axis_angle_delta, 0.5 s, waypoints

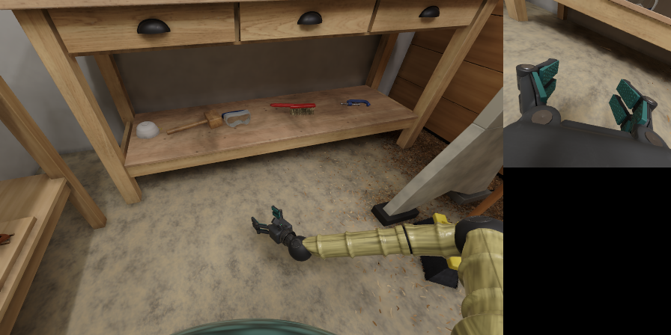R 715 -79 116, 82 49 -29, 52 -86 1, 96. Base. Head -2 42. Camera 134 -3 934, 74 -3 -67, -4 -100 0

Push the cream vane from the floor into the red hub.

position: 0.0 0.0 -6.0
base: 0.0 0.0 0.0
